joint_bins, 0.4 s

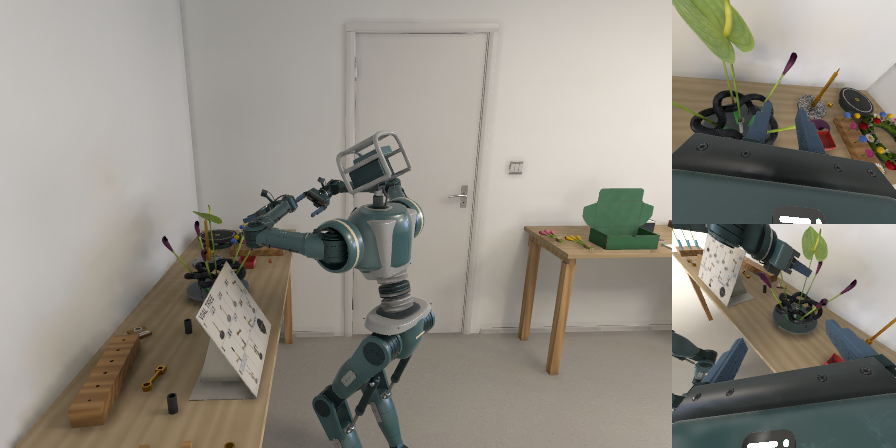R joints 111 50 -117 73 -4 64 -110, 562 -183 329, 11 93 -34, 93 3 37, 110. L joints 90 17 -81 90 21 -99 -93, 635 96 323, 85 36 -38, 40 -91 5, 34. Torso joints 379. Base. Camera -829 1315 837, 60 -75 -28, -78 -62 0

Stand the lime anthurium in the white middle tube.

128 128 128 128 128 128 128 255 136 103 134 126 135 139 116 79 128 128 128 128
